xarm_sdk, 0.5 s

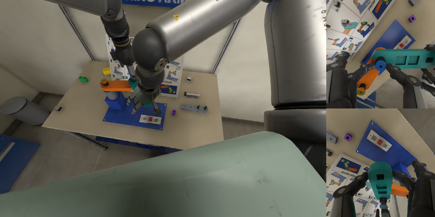R 428 -7 1051, 33 11 -94, -32 95 0, 51, tips 0 -36 145, 23 78 145, 0 33 146, -23 78 145. L 561 38 1088, 0 -1 -100, -97 -24 0, 23, tips 0 21 145, 23 -78 145, 0 -19 146, -23 -87 141. Base. Camera 121 -15 1482, 49 -11 -86, -22 -98 0
right.set_servo_cartesian([428.2, -7.3, 1050.6, -179.8, 20.2, -161.1])
right.set_gripper_position(341)
right.move_thumb(0.0, -35.6, 144.7)
right.move_index(23.0, 78.2, 144.8)
right.move_middle(0.0, 32.7, 146.4)
right.move_ring(-23.0, 78.2, 144.7)
left.set_servo_cartesian([561.0, 37.9, 1088.4, 180.0, -0.3, -76.0])
left.set_gripper_position(152)
left.move_thumb(0.0, 21.0, 144.8)
left.move_index(23.0, -78.1, 145.1)
left.move_middle(0.0, -19.2, 146.3)
left.move_ring(-23.0, -87.3, 141.1)
base.move(0.0, 0.0, 0.0)

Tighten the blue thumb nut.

right.set_servo_cartesian([428.7, -7.4, 1050.6, -179.8, 20.2, -161.3])
right.set_gripper_position(240)
right.move_thumb(0.0, -23.7, 142.7)
right.move_index(23.0, 78.3, 144.7)
right.move_middle(0.0, 14.7, 142.4)
right.move_ring(-23.0, 77.8, 144.9)
left.set_servo_cartesian([561.7, 37.6, 1088.3, 180.1, -0.4, -77.2])
left.set_gripper_position(207)
left.move_thumb(0.0, 25.8, 144.8)
left.move_index(23.0, -78.6, 144.6)
left.move_middle(0.0, -22.6, 146.2)
left.move_ring(-23.0, -87.2, 141.2)
base.move(0.0, 0.1, 0.0)
